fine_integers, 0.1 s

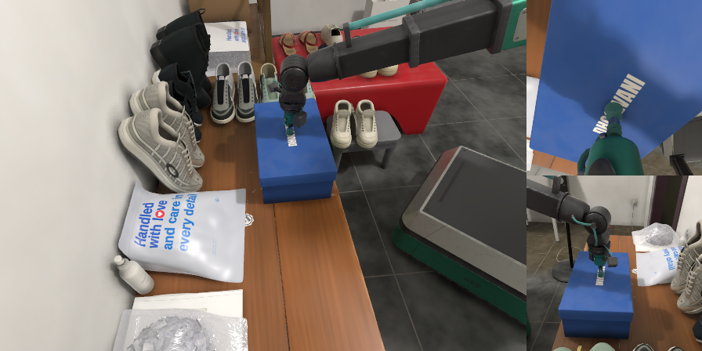R 625 411 535, 4 3 -100, -6 -100 -3, 40. Camera 238 917 1101, 46 -46 -76, -75 -66 -6
62537,41134,53524,-31112,958,-591,4000

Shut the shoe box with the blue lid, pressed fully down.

62213,42397,55514,-29980,663,-2513,4000
